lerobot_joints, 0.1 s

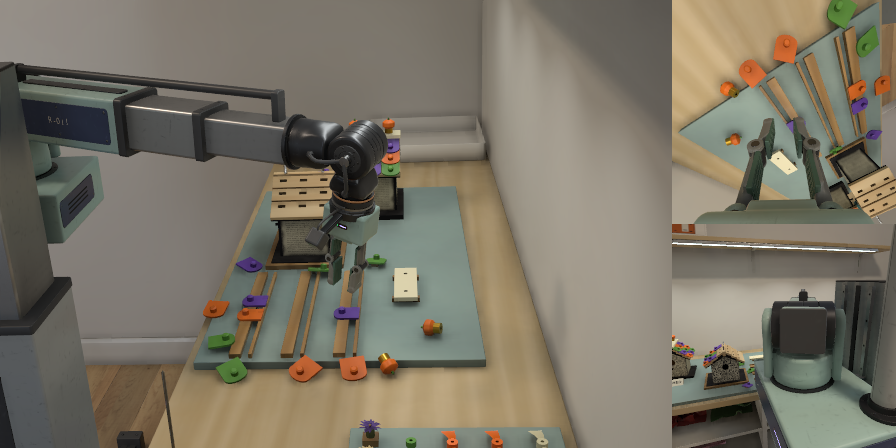R joints 113 88 125 125 7 -100 95, -187 -620 144, 18 14 -97, 45 87 21, 24. Torso joints 700. Base. Camera -1458 -717 730, 93 8 -36, 6 -100 -5
{"j1.pos": 113.2, "j2.pos": 88.0, "j3.pos": 124.5, "j4.pos": 124.5, "j5.pos": 6.6, "j6.pos": -99.6, "j7.pos": 95.1, "grip.pos": 25, "t1.pos": 699.9, "forward.pos": 0.0, "left.pos": 0.0, "turn_left.pos": 0.0}

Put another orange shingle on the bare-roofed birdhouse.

{"j1.pos": 117.2, "j2.pos": 86.4, "j3.pos": 140.2, "j4.pos": 140.3, "j5.pos": 8.8, "j6.pos": -100.7, "j7.pos": 111.2, "grip.pos": 25, "t1.pos": 699.9, "forward.pos": -0.2, "left.pos": 0.1, "turn_left.pos": 0.0}
